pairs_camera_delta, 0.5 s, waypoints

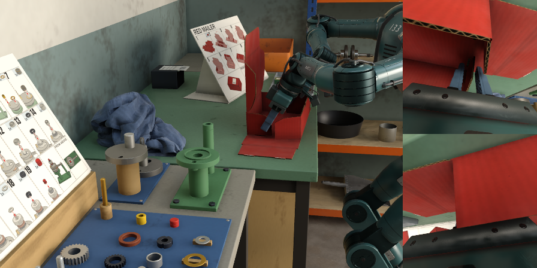R 281 -94 1679, -54 71 44, -29 34 -90, 2. L 193 -27 1464, -42 78 45, -31 34 -89, 24. Base. Camera 523, -3 -94 -34

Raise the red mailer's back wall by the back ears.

R: position x=-1 y=+10 z=+3 rotation rx=+0.1 ry=-0.1 rz=+0.2 grip=-2 | L: position x=+0 y=-93 z=-48 rotation rx=-7.6 ry=+12.8 rz=-9.1 grip=+12 | base forward=+0 left=+0 turn_left=+0.0
